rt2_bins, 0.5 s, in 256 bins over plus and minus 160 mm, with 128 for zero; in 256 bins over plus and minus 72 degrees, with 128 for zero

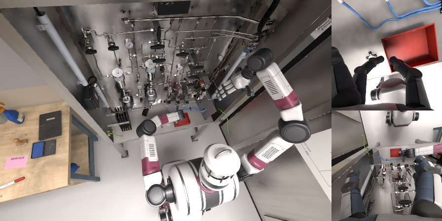R 444 -241 668, 0 0 -100, 0 100 0, 126, tips 0 -75 145, 23 74 147, 0 74 147, -23 74 147. L 589 -57 82, 30 -6 -95, -35 -93 -5, 11, tips 0 15 145, 23 -103 129, 0 -14 147, -23 -103 129. Camera 116 261 1299, 42 -19 -89, -24 -97 9

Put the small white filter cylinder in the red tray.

0 128 128 128 128 128 128 0 128 128 128 128 128 128 128 128 128 128 128 128 114 166 117 123 138 145 161 128 133 128 128 128 128 128 123 128 128 128 128
